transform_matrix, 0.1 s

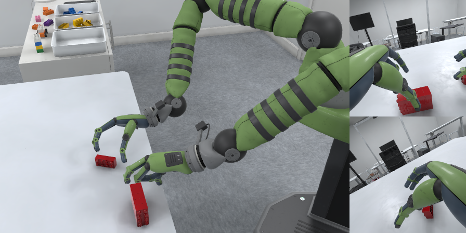R 498 -675 86, 88 6 -47, 17 -96 20, 77, tips 15 -5 144, 23 86 144, 6 87 143. L 569 -501 119, 5 -54 -84, -73 55 -40, 49, tips 15 5 144, 15 -86 144, 6 -33 81. Camera 1077 -101 759, -70 -43 -57, -52 86 -1
right matrix: 0.445 0.172 0.879 0.498 0.260 -0.964 0.057 -0.675 0.857 0.203 -0.474 0.086; gripper: 0.077; thumb: 0.015 -0.005 0.144; index: 0.023 0.086 0.144; middle: 0.006 0.087 0.143
left matrix: -0.681 -0.730 0.048 0.569 -0.631 0.553 -0.544 -0.501 0.371 -0.401 -0.838 0.119; gripper: 0.049; thumb: 0.015 0.005 0.144; index: 0.015 -0.086 0.144; middle: 0.006 -0.033 0.081

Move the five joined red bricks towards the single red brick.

right matrix: 0.523 0.314 0.792 0.520 0.409 -0.908 0.090 -0.615 0.748 0.277 -0.604 0.111; gripper: 0.064; thumb: 0.015 0.001 0.145; index: 0.023 0.081 0.144; middle: 0.006 0.079 0.143
left matrix: -0.685 -0.727 0.039 0.581 -0.628 0.563 -0.537 -0.445 0.369 -0.393 -0.842 0.158; middle: 0.006 -0.033 0.080
